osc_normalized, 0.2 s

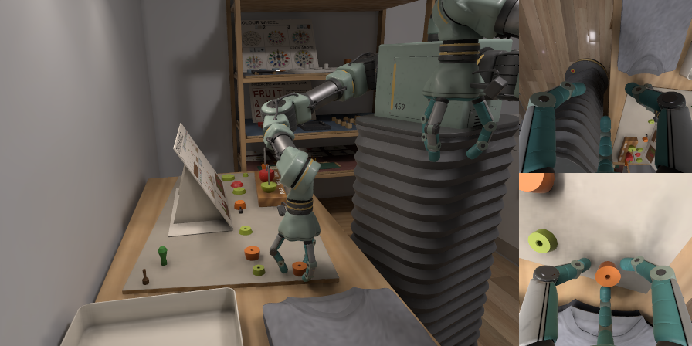R 503 34 828, 0 0 -100, -80 60 0, 50, tips 0 -33 146, 29 16 146, -29 16 146. L 347 262 1141, 0 0 -100, 98 17 0, 66, tips 0 41 146, 36 -21 146, -35 -20 146. Base. Camera 948 644 1306, -47 -83 -30, -87 50 -3

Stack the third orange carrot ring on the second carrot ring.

[-0.005, 0.001, -0.042, 0.000, 0.000, 0.000, 0.29, 0.000, 0.000, 0.000, 0.000, 0.000, 0.000, 0.000, 0.000, 0.000, -0.003, -0.001, 0.001, 0.000, 0.000, 0.000, 0.07, 0.000, 0.000, 0.000, 0.000, 0.000, 0.000, 0.000, 0.000, 0.000, 0.000, 0.000, 0.000]
